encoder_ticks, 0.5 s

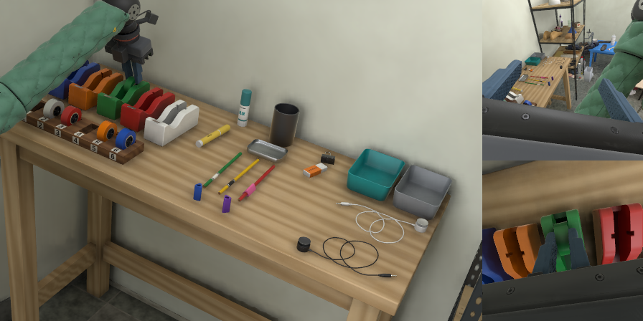R joints 40 -15 38 92 -34 -96 172, 860 -455 73, 26 -17 -95, -53 -85 1, 18. L joints 29 0 -16 142 -91 91 -31, 432 -64 475, -24 -96 -14, -90 27 -33, 110. Torso joints 757. Camera -644 -503 777, 84 -14 -52, -9 -99 13
2502,1882,2478,3093,1661,955,4003,18,2372,2043,1863,3658,1014,3081,1699,110,757

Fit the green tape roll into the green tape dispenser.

2503,1882,2478,3092,1659,952,4003,41,2372,2043,1863,3659,1014,3081,1700,110,757
